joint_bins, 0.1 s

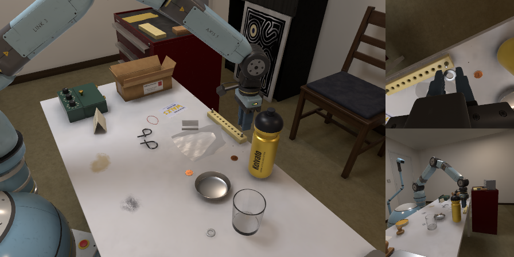R joints 60 50 -10 78 10 52 -12, 476 -716 821, 0 0 -100, -87 -50 0, 23. Camera -351 -736 1416, 77 18 -61, 23 -97 0

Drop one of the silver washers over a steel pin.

128 131 128 126 128 127 128 0
